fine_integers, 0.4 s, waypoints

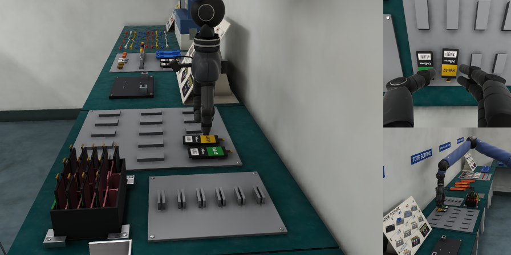R 805 -178 68, 0 2 -100, 24 97 2, 50, tips 0 -37 177, 15 36 178, -15 35 178. Camera 536 -1006 416, 25 89 -39, 96 -27 0
80506,-17845,6832,-3721,-31133,-274,5036,0,-3712,17651,1517,3601,17838,-1517,3546,17834

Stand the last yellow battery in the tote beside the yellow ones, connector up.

81740,-17150,6287,-3655,-31280,-336,4998,0,-3725,17651,1517,3557,17836,-1517,3566,17833
